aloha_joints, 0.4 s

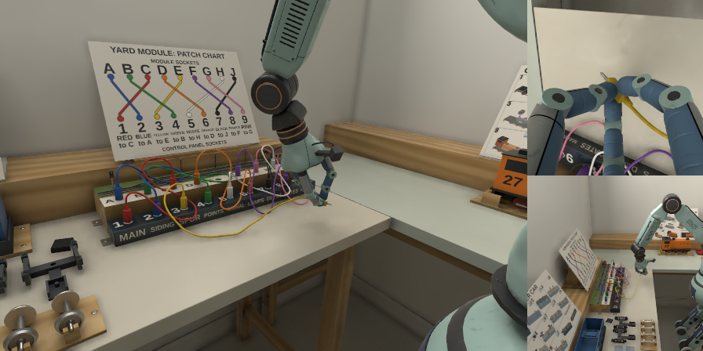R joints 2 31 114 -38 43 -35, 387 -119 66, -16 -42 -89, 39 81 -45, 4, tips 0 -6 144, 12 4 146, -11 4 146. Torso joints 271. Base. Camera -39 349 326, 76 -56 -33, -58 -81 4
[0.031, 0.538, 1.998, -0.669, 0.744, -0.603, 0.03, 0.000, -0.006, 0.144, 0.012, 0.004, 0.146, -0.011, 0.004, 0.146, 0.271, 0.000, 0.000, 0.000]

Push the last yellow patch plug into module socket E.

[0.126, 0.413, 2.002, -0.313, 0.627, -0.932, 0.00, 0.000, -0.004, 0.143, -0.003, 0.001, 0.138, 0.004, 0.001, 0.138, 0.271, 0.000, 0.000, 0.000]
